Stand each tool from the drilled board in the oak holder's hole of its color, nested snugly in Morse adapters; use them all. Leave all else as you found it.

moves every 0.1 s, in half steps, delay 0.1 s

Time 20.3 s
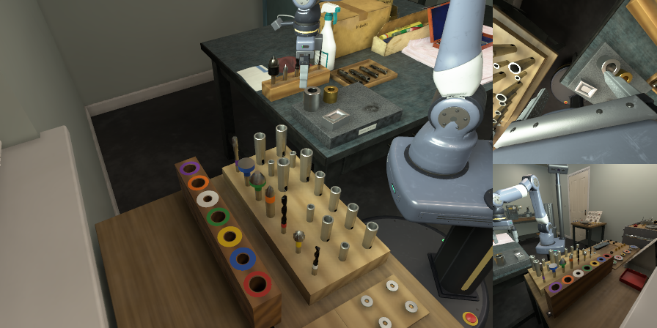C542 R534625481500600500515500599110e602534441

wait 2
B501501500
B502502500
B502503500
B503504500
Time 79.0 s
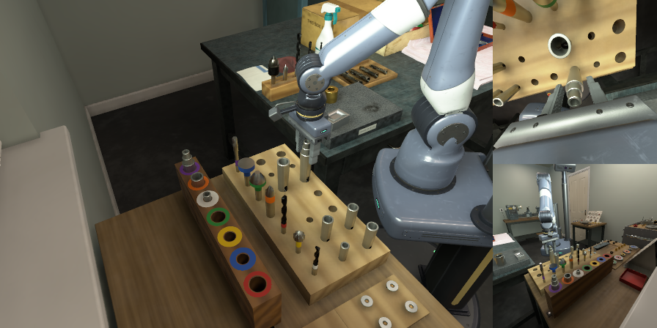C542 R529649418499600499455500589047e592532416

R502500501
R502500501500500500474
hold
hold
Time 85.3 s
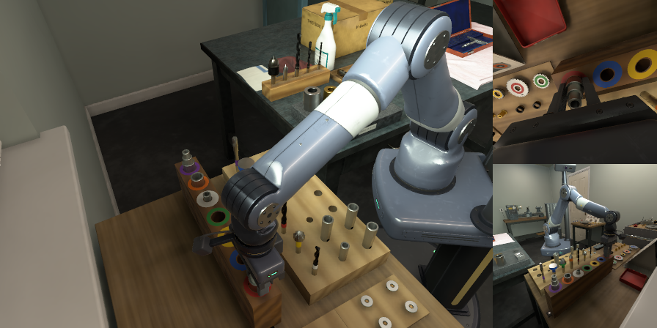C542 R495649330499600499455500589032e558556378

hold
R503496502500500500507
R503498502500500500510
hold
hold
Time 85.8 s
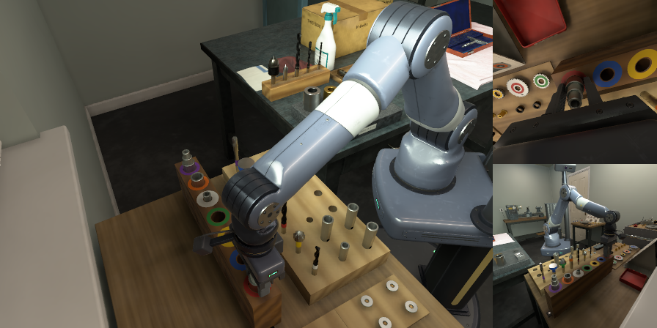C542 R496649330499600499455500589041e558556378

hold
R502496501
R502480501
R502460501
R501432503
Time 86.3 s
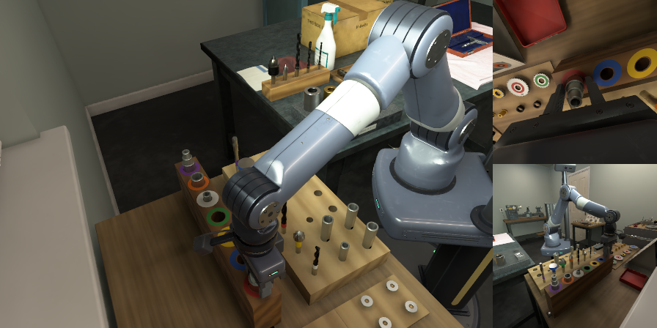C542 R496648330499600499455500589042e558555378

R502414504
R512422507
R523448512
R546486524
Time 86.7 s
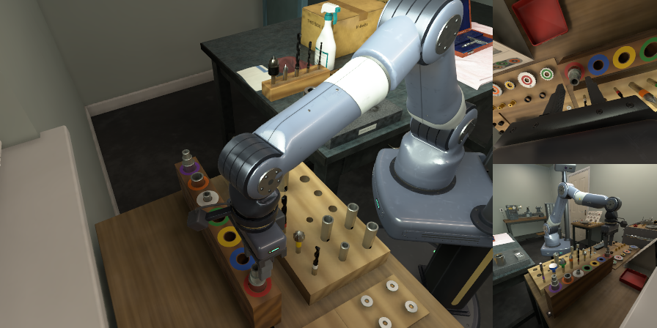C542 R496632331499600499455500589042e562551381

R567516536
R581534544
R585540544500500500489
R589542547
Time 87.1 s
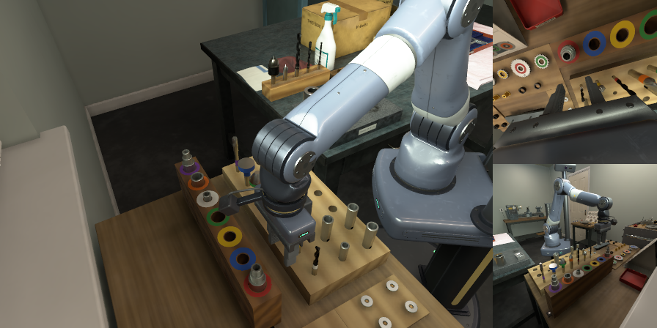C542 R509634337499600499455500589042e572543387

R586540547
R586542547
R583542545
R573540539
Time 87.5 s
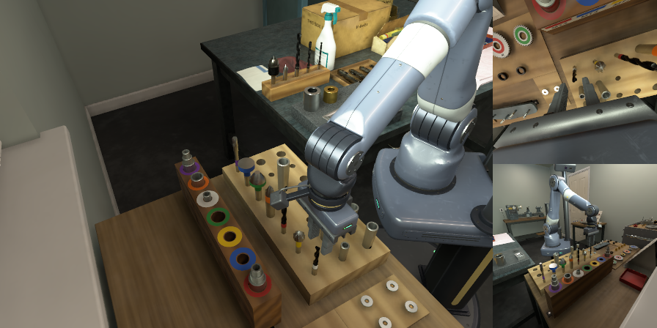C542 R531645348499600499455500589031e584536395

R558538532
R538532522
R520522513
R510512506
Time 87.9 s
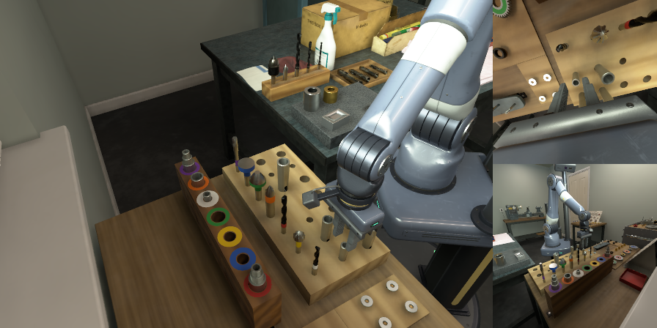C542 R542652354499600499455500589031e587535397

R503504502
hold
hold
hold
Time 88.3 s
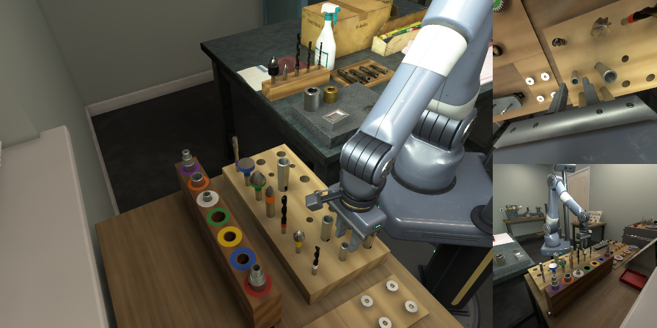C542 R542654354499600500455500589031e587535396

R499500502
R499502502
R499514502
R499524502498498499500
R499528502
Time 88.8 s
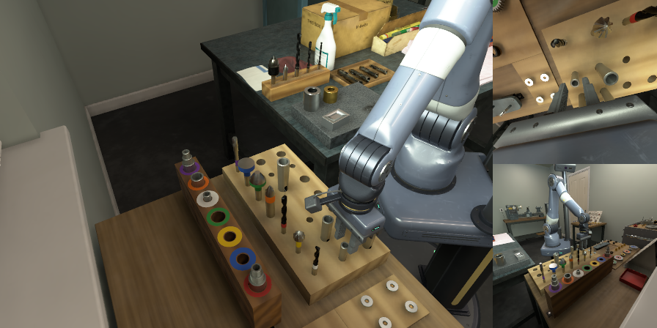C542 R542656354499600500455500589031e586536396

R502522501500500500500
R502512501
hold
hold
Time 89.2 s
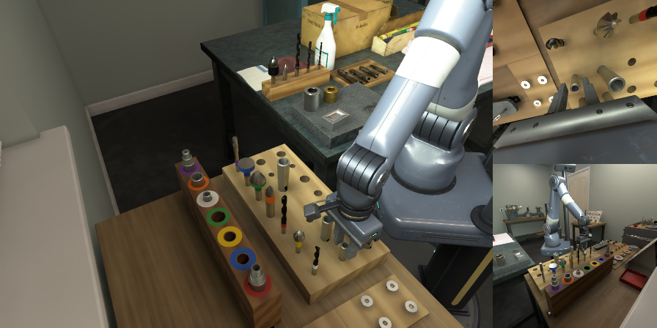C542 R542660354500600499454500589031e583537393

R499498502500500500478
hold
hold
hold
hold
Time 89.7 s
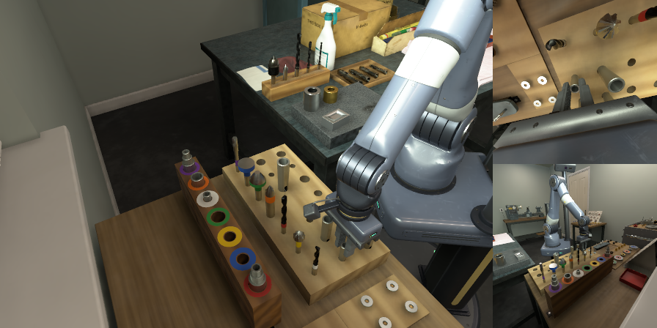C542 R542660354500600499454500589018e583537393

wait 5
R500500500
hold
hold
hold
R501486503
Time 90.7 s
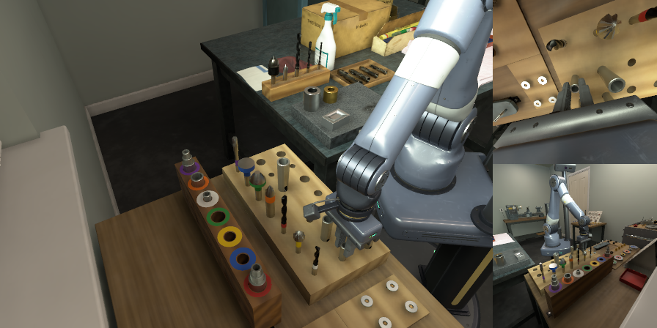C542 R542660354500600500454500589018e583537393

R501466503
R501440503
R502420504
R512410507
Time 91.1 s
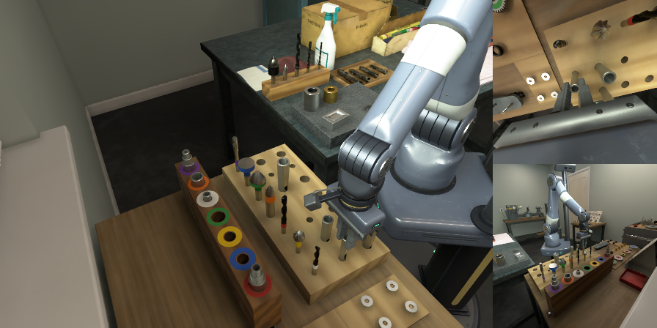C542 R542651354500600499454500589018e587535397

R525412513
R538422522
R549436527
R551458528
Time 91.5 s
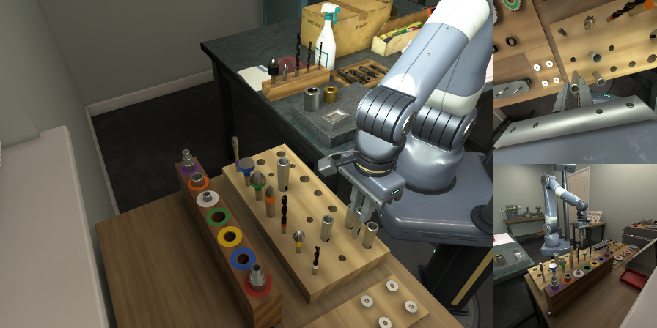C542 R548633357499600499454500589018e599532408

R547476527500502500500
R533494519
R520504513
R510506506
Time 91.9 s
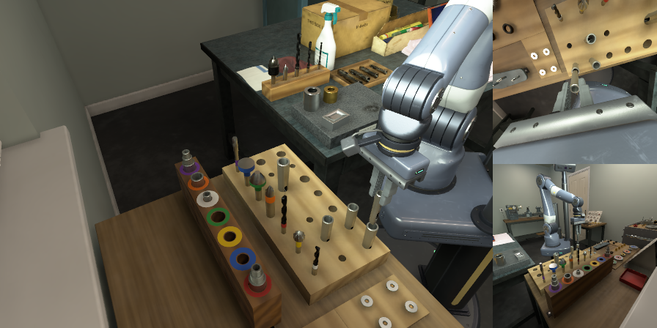C542 R557629362499600499455500589018e609531418

R503504502
hold
hold
hold
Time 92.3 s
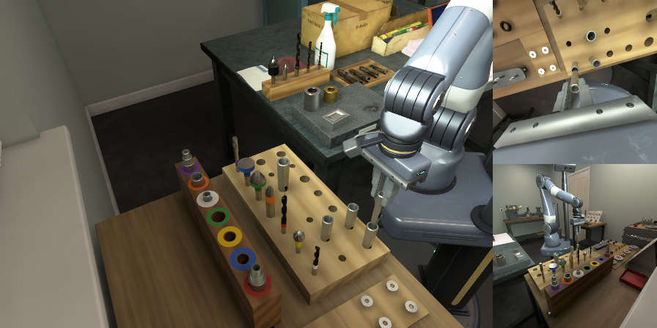C542 R558630362499600499455500589018e609531418

R499504502
R499510502
R500514500
R500520500
R499536502500498500500
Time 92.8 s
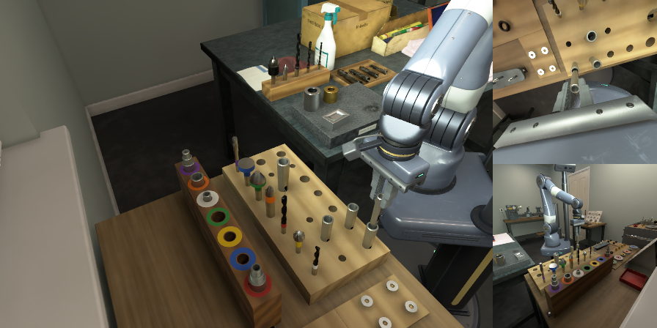C542 R558632362499600499455500589018e608531417

R499554502
R499570502
R502576501
R501556503
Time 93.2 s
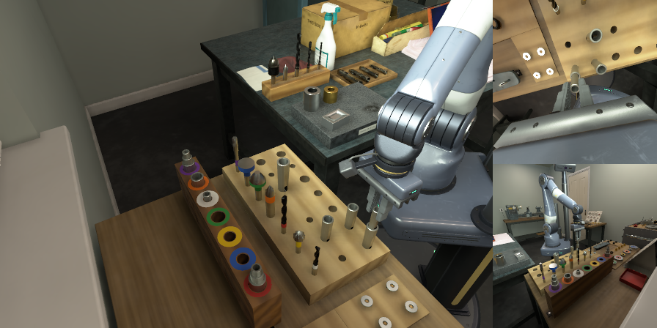C542 R557643362499600500454500589018e603531411

R501528503
R501510503
hold
hold
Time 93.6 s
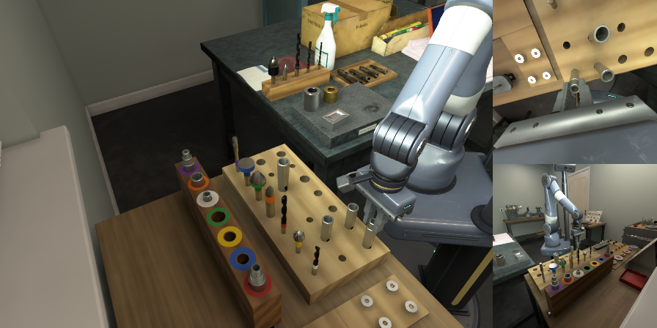C542 R557651362499600499454500589018e599532406

R502504501500500500507
R502502501500500500521
hold
R499498502
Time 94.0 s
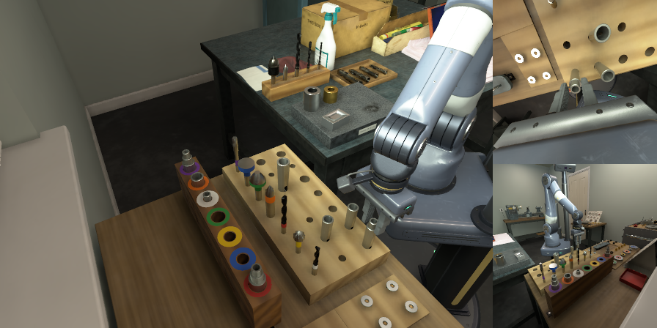C542 R558651362499600499454500589031e599532406

hold
R501500503
R502510501
R502520501
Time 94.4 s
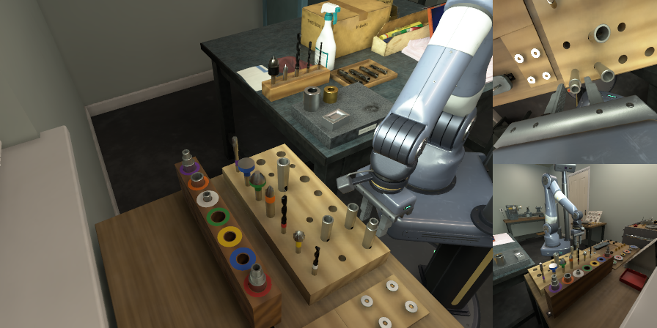C542 R558651362499600499454500589039e599532406

R501520503
R501514503
R501508503
hold
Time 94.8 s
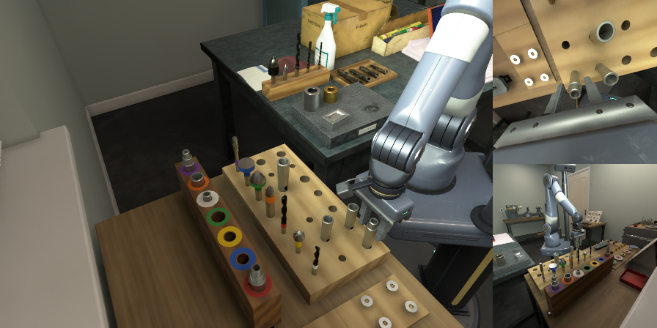C542 R558655362499600499454500589039e596532404

hold
R500498500500500500474
hold
hold
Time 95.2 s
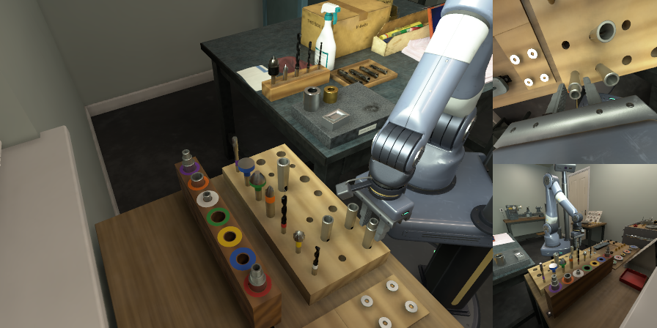C542 R558655362499600499454500589031e596533403

hold
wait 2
R501478503
R501454503
R499424502
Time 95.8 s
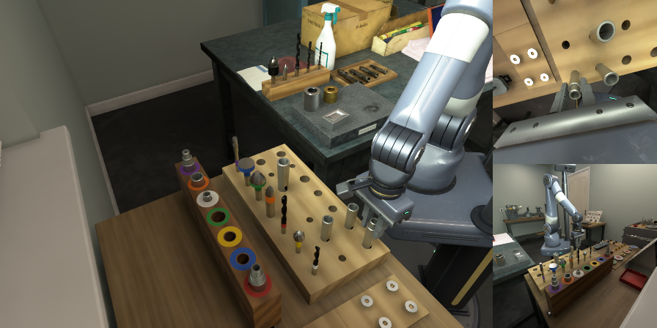C542 R558654362499600500454500589024e597532404

R494402501
R471400501
R444416498
R422432496
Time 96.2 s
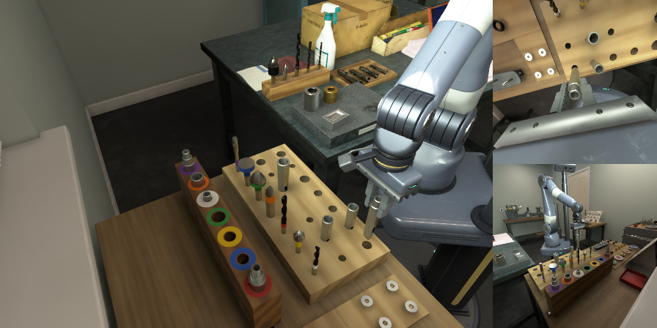C542 R555635362499600499454500589024e606531414

R409446494
R399462495
R394476495
R393486494
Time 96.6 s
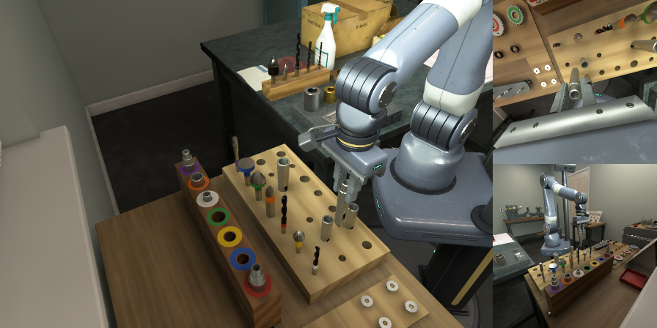C542 R533623361500600499454500589024e595532407

R393490494
R393492497
R392492495
R393492494
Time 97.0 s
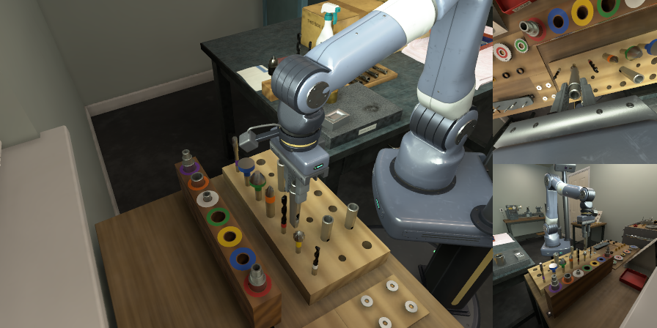C542 R512621360500600499454500589024e582536401

R394494495
R405496497
R424500497
R447506497
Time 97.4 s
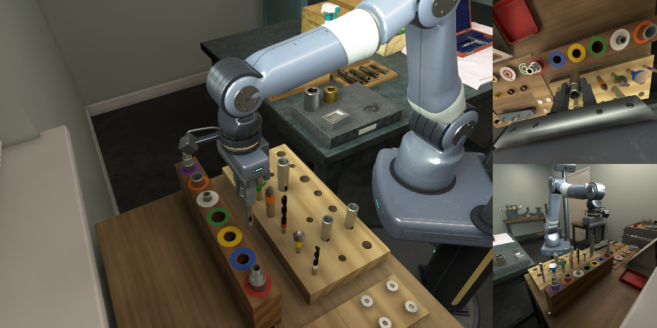C542 R489621359500600499454500589024e565544395

R471510498
R490506501
R499502502
hold
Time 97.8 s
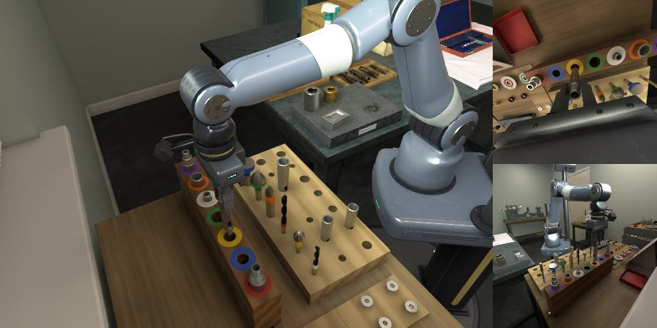C542 R481623358499600499454500589024e558549393

R503498502
R503498502
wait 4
R503496502
hold
hold
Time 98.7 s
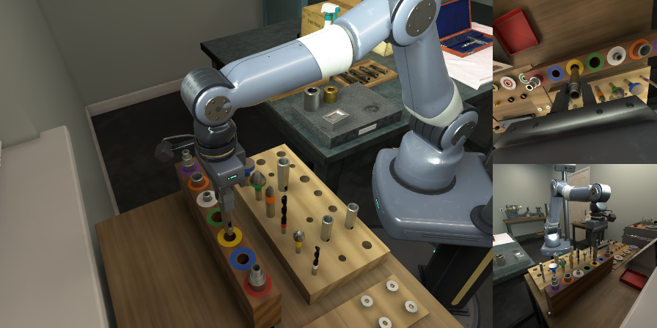C542 R481623358499600499454500589024e558549393

hold
R504500500500502500500
R504504500
R503508499
R502516501
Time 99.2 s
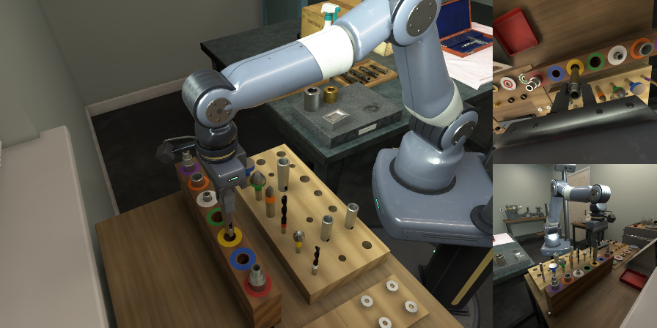C542 R482624358499600499455500589024e558549393

R502530501
R502542504
R502558504
R501568503
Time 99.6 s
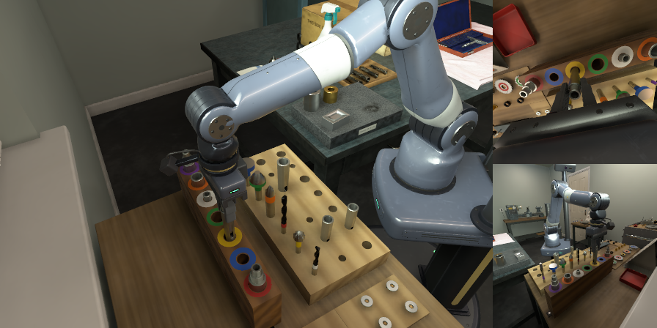C542 R482633358499600499455500589024e557550393

R502568501
R502558501
R503540502
R503522502
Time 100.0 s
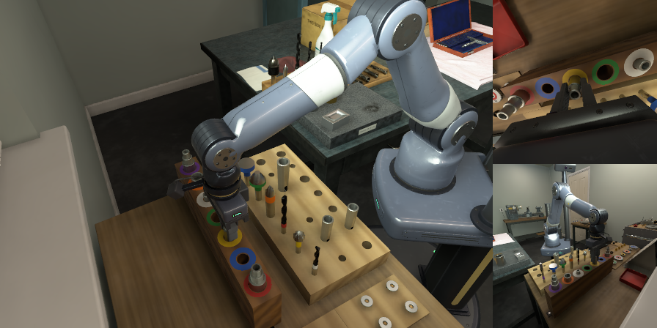C542 R481647358499600500455500589024e553554391

R503508502
hold
hold
R503498502
R503500502
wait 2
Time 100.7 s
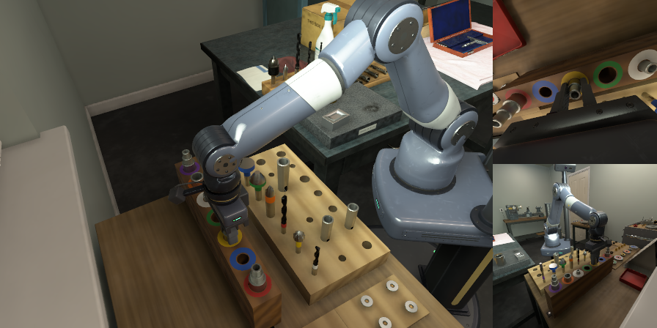C542 R481650358499600499455500589024e552555391

R503498502500500500507
R503498502500500500510
hold
hold
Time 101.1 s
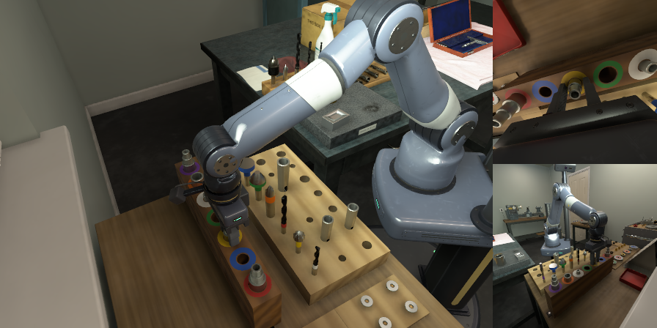C542 R481650358499600499455500589034e552555391

hold
R503496502
R503482502
R502464501
R503442502
R512430503
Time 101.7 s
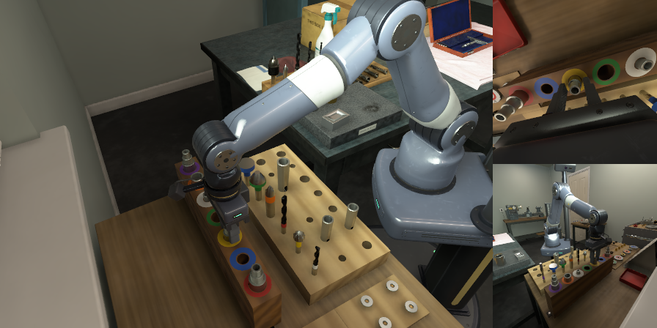C542 R482644358499600499455500589034e554552391

R533440507
R556464512
R579482517
R593492521500500500503
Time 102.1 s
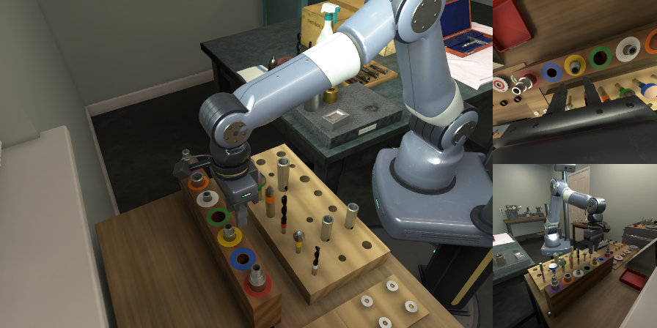C542 R488634359499600499455500589034e561547394

R598498521
R598500521
R596502520
R594510519
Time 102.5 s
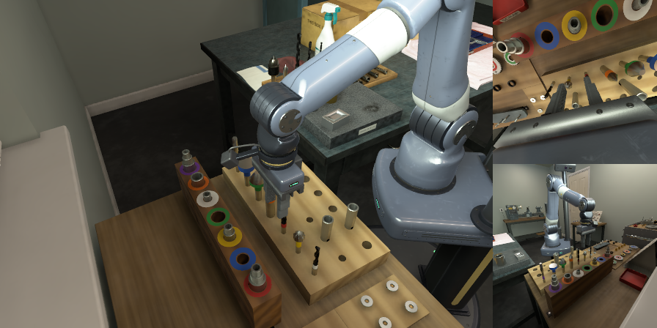C542 R509634363499600499455500589037e577538400

R588528518
R579544517
R562550513
R547548511
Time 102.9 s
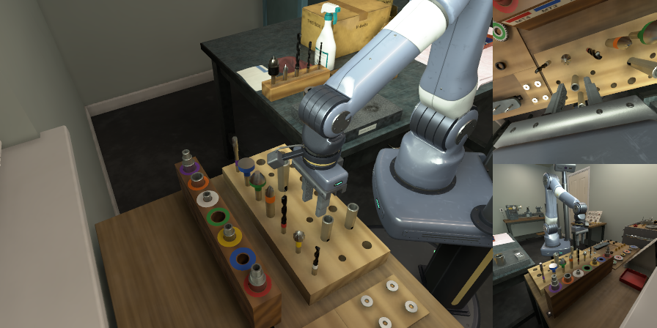C542 R530641367499600499455500589037e590534404

R528536508
R516524505
R506512502
R502504501
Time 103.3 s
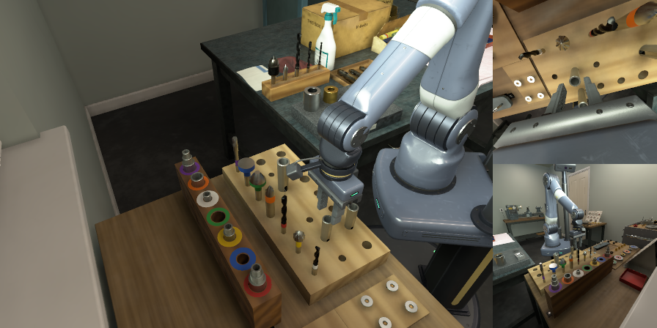C542 R535648368499600499455500589037e589534404

hold
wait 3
R499500502
hold
R499500502
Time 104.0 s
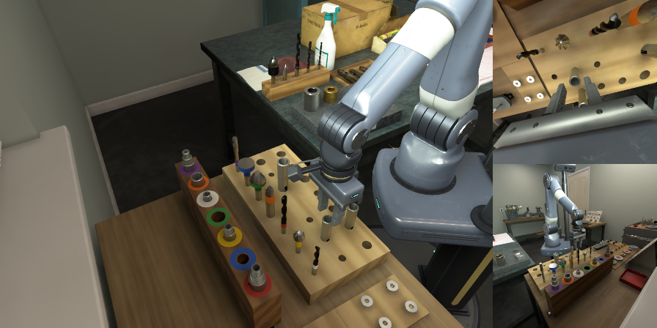C542 R535649368499600499455500589037e589534404

hold
hold
R502514501500498500500
R502528501
R501530503
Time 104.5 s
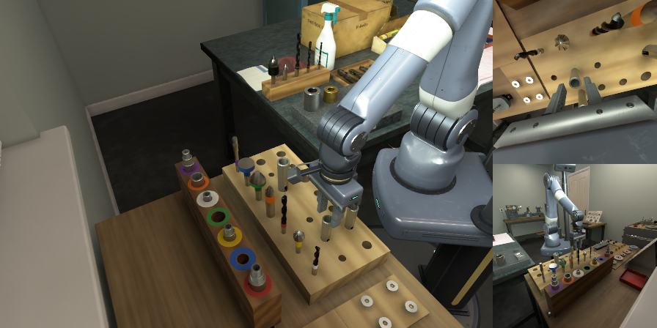C542 R535651368499600499454500589037e588534403

R501522503
R501512503
hold
R502500501
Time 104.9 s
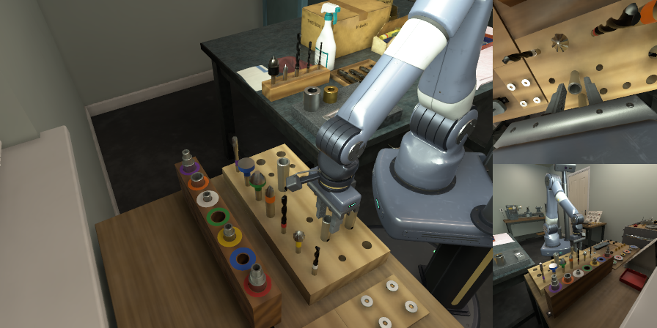C542 R535655368499600499454500589037e585535401

R502498501500500500476
hold
hold
hold
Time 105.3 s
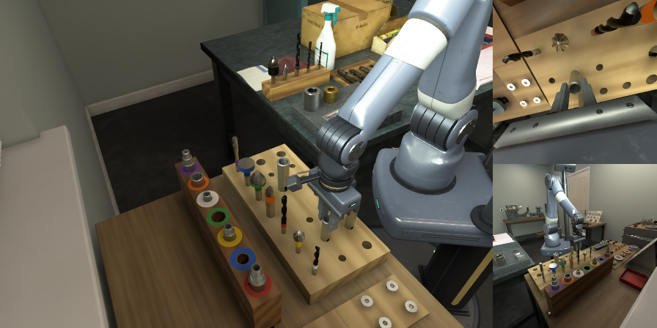C542 R535655368499600500454500589024e585535401

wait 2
R501482503
R501462503
R500434500
R498410499
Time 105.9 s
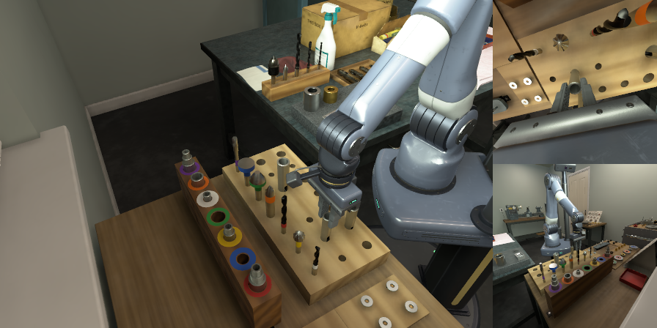C542 R535651368499600500454500589024e587534403

R489402495
R474406488
R458418481
R444428472
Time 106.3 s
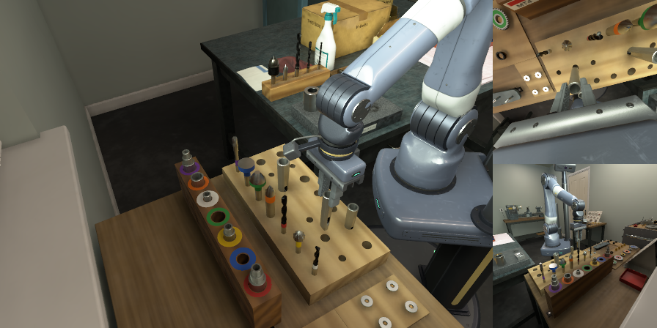C542 R531629366499600499454500589024e594532407

R431454463
R420478459
R413492457
R412494456
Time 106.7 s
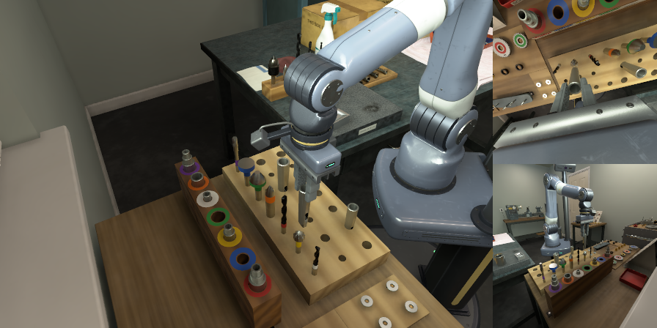C542 R517621359500600500454500589024e586535402

R415496456
R416496457
R426500463
R440504472
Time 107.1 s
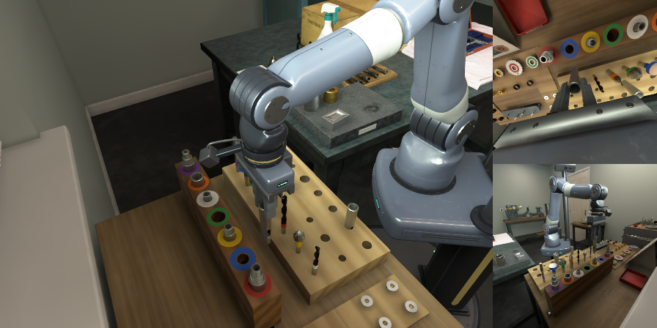C542 R498620349500600500454500589024e569543393

R462508481
R480510490
R493506496
R500502500
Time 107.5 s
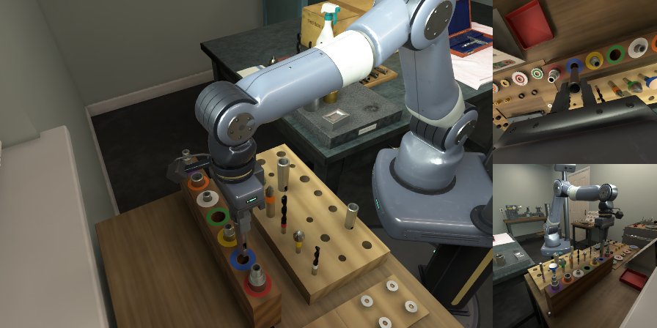C542 R489623344500600500454500589024e561549388

R502500501
hold
hold
R503498502
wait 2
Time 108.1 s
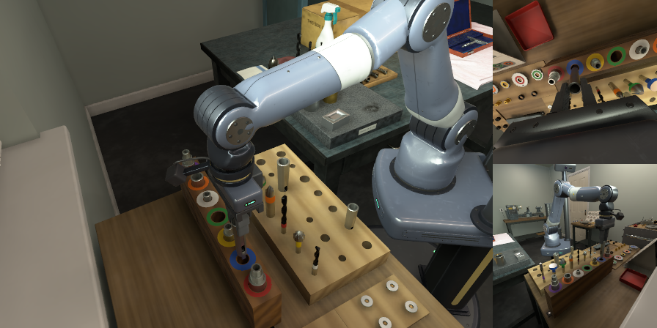C542 R488623344499600499454500589024e560549388

hold
hold
hold
R503496502
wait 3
R501502503500502500500
R502506504
R502512504
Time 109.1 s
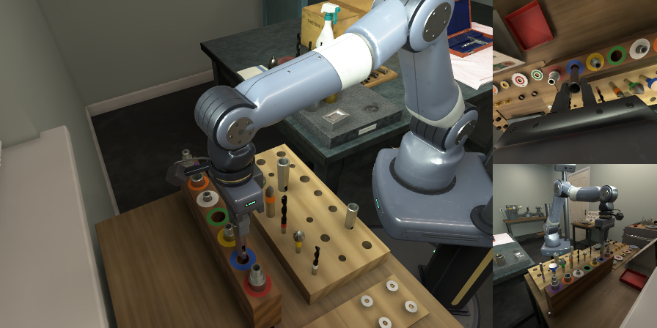C542 R488624344499600500455500589024e560549388

R502516501499500502500
R502530501
R503544502
R502560501
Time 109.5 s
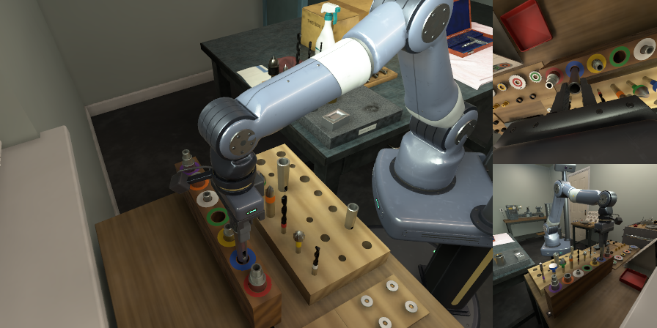C542 R488630344499600499455500589024e560550387

R502568501
R502566501
R501560503
R501542503
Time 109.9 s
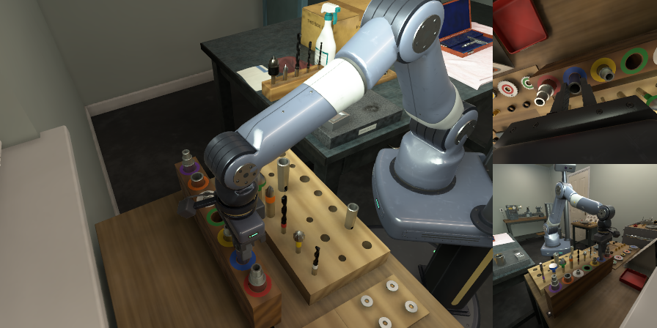C542 R488645344499600499455500589024e557553386

R503522502
R503506502
hold
hold
R503500502500500500507
